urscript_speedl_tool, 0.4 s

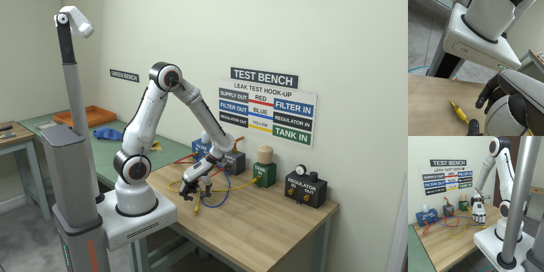R -63 827 1309, 0 100 0, -98 0 -18, 13, tips 24 42 155, 25 91 156, 9 62 105, -14 57 94, -31 55 84. Base. Camera 874, -1 37 93, 100 3 0

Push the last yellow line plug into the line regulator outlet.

speedl(in_tool([0.002, 0.004, 0.002, 0.00, 0.00, 0.00]), a=5)
rq_move(230)
set_thumb([0.000, 0.000, 0.000])
set_index([0.000, 0.000, 0.000])
set_middle([0.000, 0.000, 0.000])
set_ring([0.000, 0.000, 0.000])
set_little([0.000, 0.000, 0.000])
set_base([0.000, 0.000, 0.000])
